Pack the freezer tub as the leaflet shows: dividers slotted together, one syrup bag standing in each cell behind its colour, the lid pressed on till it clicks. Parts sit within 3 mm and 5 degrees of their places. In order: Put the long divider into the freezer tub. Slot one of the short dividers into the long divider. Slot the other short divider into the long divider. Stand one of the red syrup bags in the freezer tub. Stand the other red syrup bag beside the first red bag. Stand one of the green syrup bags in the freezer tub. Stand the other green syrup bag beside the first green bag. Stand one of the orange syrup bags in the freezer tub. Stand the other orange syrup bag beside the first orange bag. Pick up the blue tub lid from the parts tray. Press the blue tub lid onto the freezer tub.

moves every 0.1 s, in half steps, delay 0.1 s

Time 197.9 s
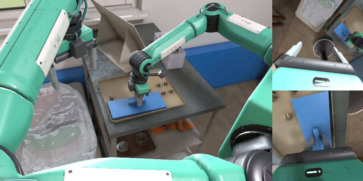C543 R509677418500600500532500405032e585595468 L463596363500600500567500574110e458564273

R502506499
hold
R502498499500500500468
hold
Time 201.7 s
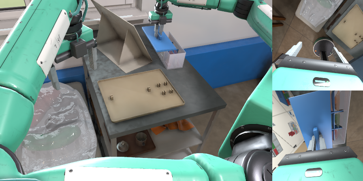C543 R533643510500600500596500527013e624585481 L463596364500600500567500574110e458565273

hold
hold
hold
R501498496
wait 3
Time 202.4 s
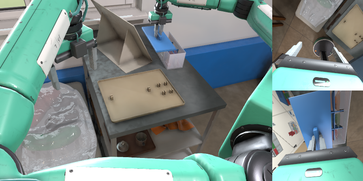C543 R533643510500600500596500527013e624585481 L463596364500600500567500574110e458565273

R513500506501500497500
R528504514
R546512525501500497500
R561520533503500497500
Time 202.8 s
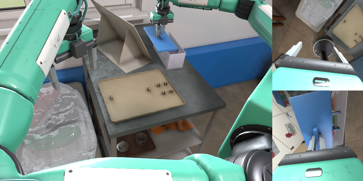C543 R537644512501600501596498527013e626585481 L463596364500600500567500574110e458565273

R564526536503500495500
R559528533503500495500
R541526522
R525524511e508504499
